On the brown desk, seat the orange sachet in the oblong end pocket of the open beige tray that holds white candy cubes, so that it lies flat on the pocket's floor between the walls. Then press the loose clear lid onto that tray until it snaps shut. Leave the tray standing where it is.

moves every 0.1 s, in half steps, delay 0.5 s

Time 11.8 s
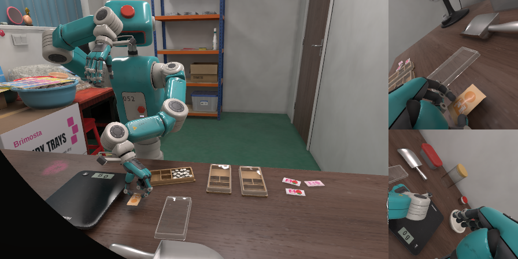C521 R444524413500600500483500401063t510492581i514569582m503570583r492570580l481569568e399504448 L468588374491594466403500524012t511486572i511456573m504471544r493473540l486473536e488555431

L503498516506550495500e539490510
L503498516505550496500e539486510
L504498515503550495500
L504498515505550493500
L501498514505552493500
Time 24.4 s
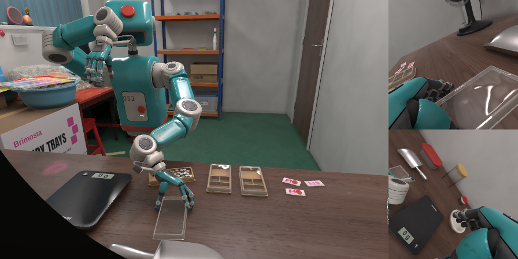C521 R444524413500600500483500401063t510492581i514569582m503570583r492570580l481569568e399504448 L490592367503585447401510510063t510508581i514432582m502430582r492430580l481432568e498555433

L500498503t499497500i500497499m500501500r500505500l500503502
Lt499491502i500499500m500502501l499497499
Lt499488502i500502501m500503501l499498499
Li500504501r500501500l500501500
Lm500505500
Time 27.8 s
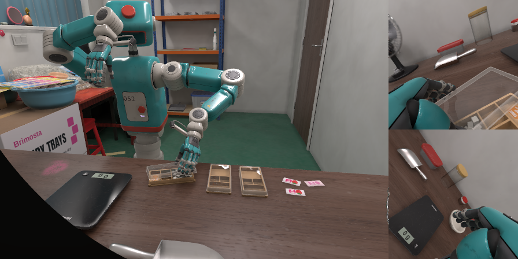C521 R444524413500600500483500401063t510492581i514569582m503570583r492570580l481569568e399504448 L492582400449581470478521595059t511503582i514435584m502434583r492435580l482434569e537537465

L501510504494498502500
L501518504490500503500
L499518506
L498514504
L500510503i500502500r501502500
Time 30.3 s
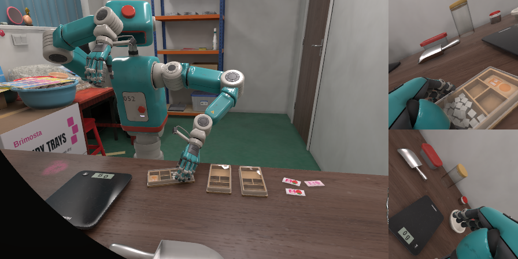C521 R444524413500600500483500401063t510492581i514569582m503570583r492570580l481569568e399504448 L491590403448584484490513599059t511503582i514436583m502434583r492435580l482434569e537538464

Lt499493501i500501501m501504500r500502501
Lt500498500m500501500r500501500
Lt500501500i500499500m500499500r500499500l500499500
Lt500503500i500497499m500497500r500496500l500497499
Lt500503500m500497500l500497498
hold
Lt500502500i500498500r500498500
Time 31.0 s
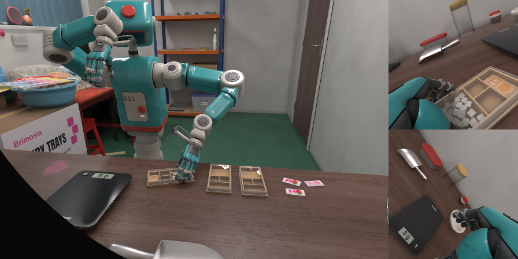C521 R444524413500600500483500401063t510492581i514569582m503570583r492570580l481569568e399504448 L491590403448584484490512599059t511503582i514435583m502434583r492434580l482434569e537538464

Lt499501500r500499500
L498498504i500499500
L498490504
L498482504i500498499
L494480502502498493500
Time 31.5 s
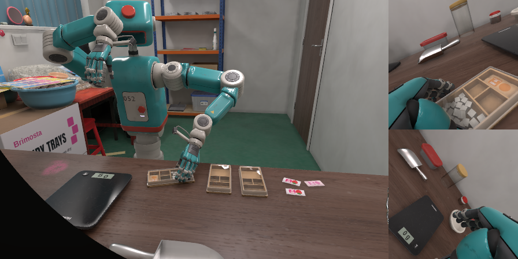C521 R444524413500600500483500401063t510492581i514569582m503570583r492570580l481569568e399504448 L491590403448584484490513599063t511507582i514432583m502431583r492430580l482433568e537538464

L489484499507496484500t500493501i500504500m500506500r500506500l500505503
L483490498512492477500t500486501i500510500m500512500r500512500l500510504
L479494499516492475500m500512500r500512500
L476496499517492473500t500496500i500508499m500505500r500505500
L479498499514492473500t500497500i500501499m500504500r500504500
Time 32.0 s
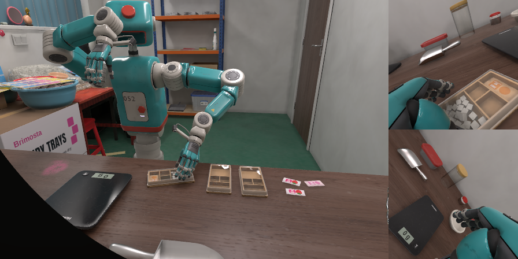C521 R444524413500600500483500401063t510492581i514569582m503570583r492570580l481569568e399504448 L491588403449584484490512599063t510508581i514432583m502430583r492429580l482432568e537537464

L486502501511494481500t500496500m500502500e481508467
L493504501505498491500t500489499i500502500m500504500e488502479
L498502501t500498500m500501500
Lt500502500i500501500
hold
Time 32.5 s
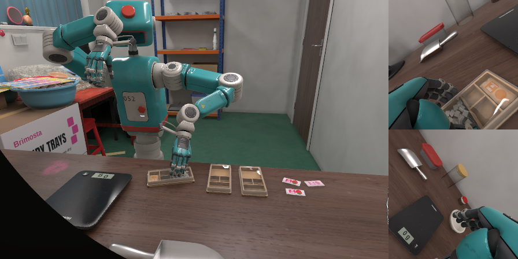C521 R444524413500600500483500401063t510492581i514569582m503570583r492570580l481569568e399504448 L487586402469595493485503599043t510496582i514443583m502442583r492441580l483444573e535539459

hold
hold
L497502503l500501500
L497504503l499499499
L500506503
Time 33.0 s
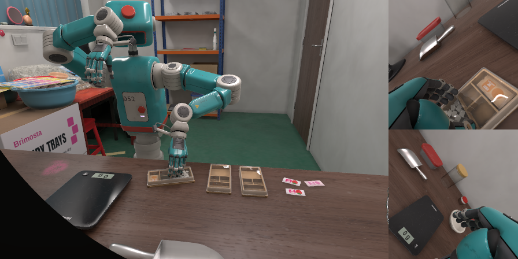C521 R444524413500600500483500401063t510492581i514569582m503570583r492570580l481569568e399504448 L486587402475597496483500599037t510492582i514445583m502444583r492443580l483444573e532540455

L500506503
L500508503502498499500
L500510503
L500512503r499500500
L498500501500500500500
Lt499501500
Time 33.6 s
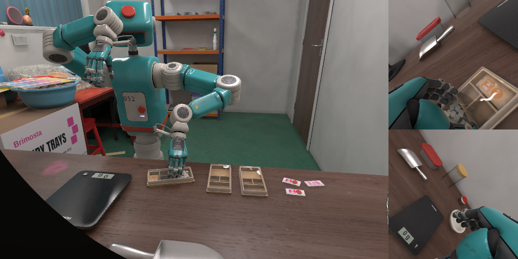C521 R444524413500600500483500401063t510492581i514569582m503570583r492570580l481569568e399504448 L486587402475597495483500599039t510494582i514444583m503444582r492444580l483445573e532541455

hold
Lm500499501
hold
Lm500499501
hold
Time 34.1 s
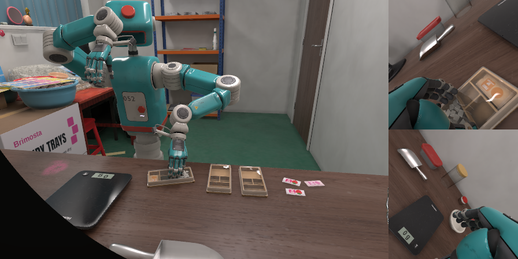C521 R444524413500600500483500401063t510492581i514569582m503570583r492570580l481569568e399504448 L486588402476597495483501598040t510494582i514444583m503444582r492443580l482445573e532541454

L498494504m500498501
L498486504503500500500
L499470508m500499500
L498452514t500501500i500498500m500499499r500498500l500497499
L499440524t501513499i500487500m500487499r500486500l500489496
L499436531i500488500r500487500
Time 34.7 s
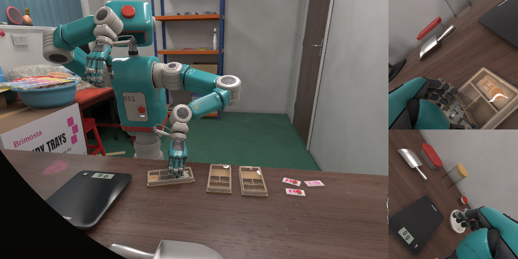C521 R444524413500600500483500401063t510492581i514569582m503570583r492570580l481569568e399504448 L486588402476597495483501598040t509495582i514444583m503444583r491444580l482444573e532541454

L499442531i500490499
L499456524r500497500l499495497
L497474515
hold
hold
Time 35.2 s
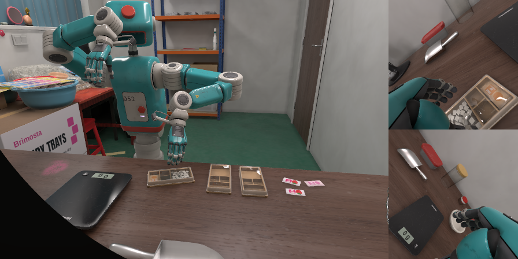C521 R444524413500600500483500401063t510492581i514569582m503570583r492570580l481569568e399504448 L486577406476597496483500598054t510500582i514436583m502437583r491436581l482439571e534538457

hold
hold
hold
hold
hold
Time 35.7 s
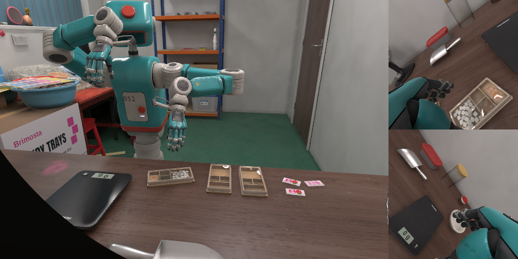C521 R444524413500600500483500401063t510492581i514569582m503570583r492570580l481569568e399504448 L485569410476597496483499598063t510507581i514431582m502430583r491430580l482433569e535534460

hold
hold
hold
hold
hold
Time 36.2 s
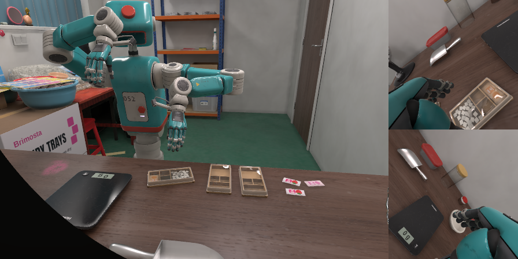C521 R444524413500600500483500401063t510492581i514569582m503570583r492570580l481569568e399504448 L485569410476597496483499598063t510507581i514431582m502430583r491430581l482433569e535534460

hold
hold
hold
hold
hold
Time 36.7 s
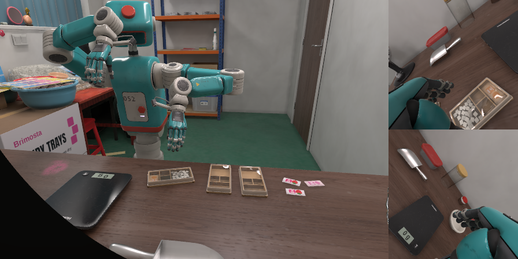C521 R444524413500600500483500401063t510492581i514569582m503570583r492570580l481569568e399504448 L485569410476597496483499598063t510507581i514431582m502430583r491430581l482433569e535534460

done
